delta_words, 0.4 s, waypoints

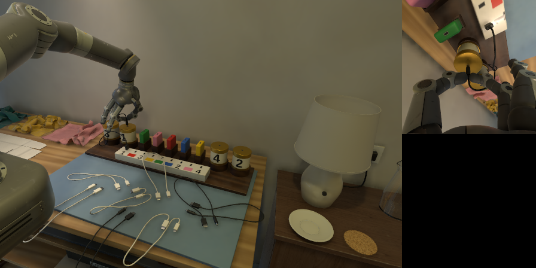R -328 463 1049, -16 97 19, -77 0 -64, 3, tips 0 -15 159, 30 94 177, 0 11 161, -30 94 176. Base. Camera 627, 2 45 89, 100 -4 0

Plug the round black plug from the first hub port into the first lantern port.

R right 1 down 5 close 3t500516490i500500500m500476484r500500500 B500500500
